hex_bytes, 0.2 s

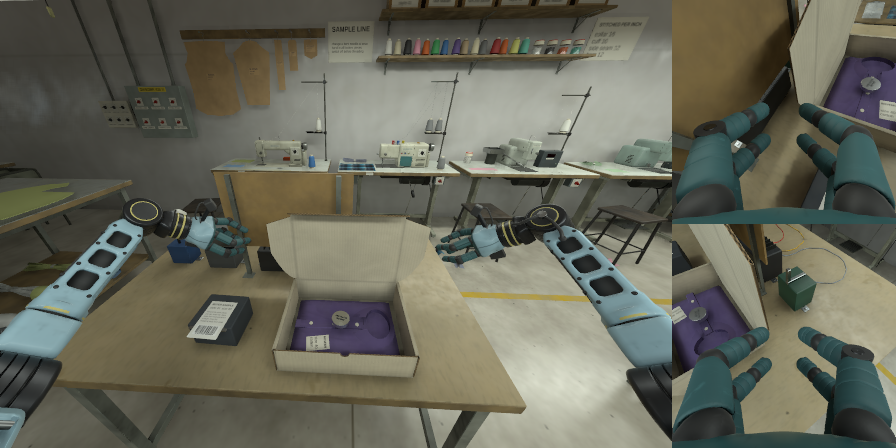R 309 360 519, -62 62 48, 61 -1 79, 27, tips 19 -22 131, 19 22 131, -19 22 131, -19 -22 131. L -264 338 530, 69 55 48, 44 20 -87, 28, tips 19 22 131, 19 -22 131, -19 -22 131, -19 22 131. Base. Camera 581, 0 48 88, 100 0 0

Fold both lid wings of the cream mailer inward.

800800800800800800C068008008008008008008008008008008008007BD7F48BC7AC77D6ADBFF800800800800800800800800800800800800800800800
